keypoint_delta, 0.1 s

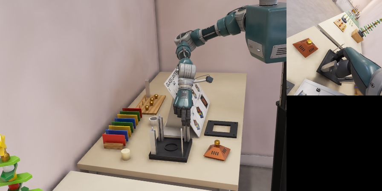R 137 598 1180, -5 100 -1, -25 -2 -97, 18, tips 15 30 125, 24 63 125, 6 63 125, -10 43 56, -22 42 51. Base. Camera 714, -3 36 93, 100 9 0

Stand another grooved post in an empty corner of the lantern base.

R498503499503500489511501518t501512497i500495498m500494497r500500500l500500500 B500500500
